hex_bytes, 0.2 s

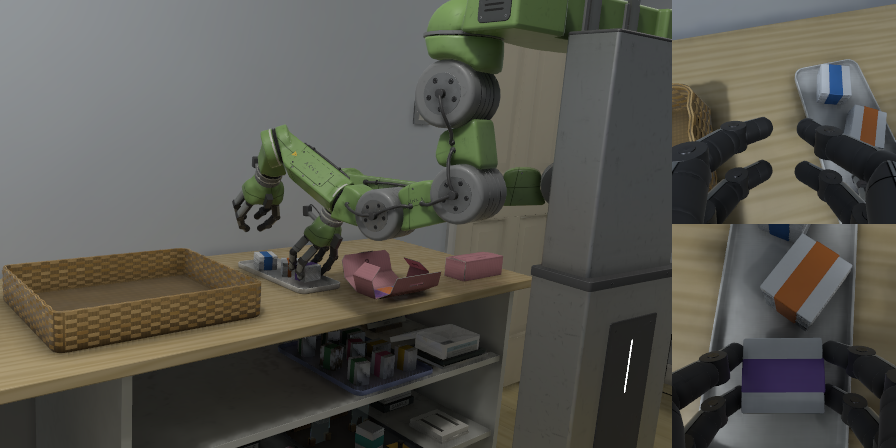R -47 401 1574, -33 89 31, 69 0 73, 54, tips 18 -35 147, 18 35 147, -18 34 146, -18 -35 146. L -183 281 1531, -27 77 59, 91 0 42, 17, tips 18 17 147, 18 -16 147, -18 -16 147, -18 17 146. Base. Camera 1242, 1 18 98, 100 -6 0

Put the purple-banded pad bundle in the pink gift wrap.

8D680F64380A8027EBB16800800800800800800800800800800800800800800800800800800DD7800800800800800800800800800800800800800800800
